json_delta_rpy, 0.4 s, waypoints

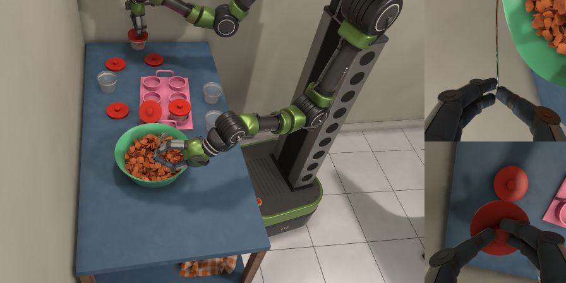R 594 -455 929, 1 0 -100, -18 98 0, 9, tips 0 -8 143, 12 15 145, -12 21 146. L 699 262 959, 94 -29 -19, -5 43 -90, 0, tips 0 9 144, 12 -5 146, -12 -5 146. Base. Camera 886 944 1839, -31 -59 -75, -93 35 11

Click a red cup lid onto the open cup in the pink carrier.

{"right": {"position": {"x": -58.1, "y": 126.4, "z": 8.1}, "rotation": {"roll": 0.0, "pitch": 0.2, "yaw": 21.4}, "grip": 0.00, "thumb": {"thumb_x": 0.0, "thumb_y": 24.4, "thumb_z": -14.4}, "index": {"index_x": 0.0, "index_y": -19.5, "index_z": -9.0}, "middle": {"middle_x": 0.0, "middle_y": -23.5, "middle_z": -9.5}}, "left": {"position": {"x": -0.2, "y": 0.1, "z": -0.1}, "rotation": {"roll": 0.1, "pitch": 0.2, "yaw": 0.0}, "thumb": {"thumb_x": 0.0, "thumb_y": -24.9, "thumb_z": -14.9}, "index": {"index_x": 0.0, "index_y": 20.4, "index_z": -11.4}, "middle": {"middle_x": 0.0, "middle_y": 24.1, "middle_z": -14.2}}}
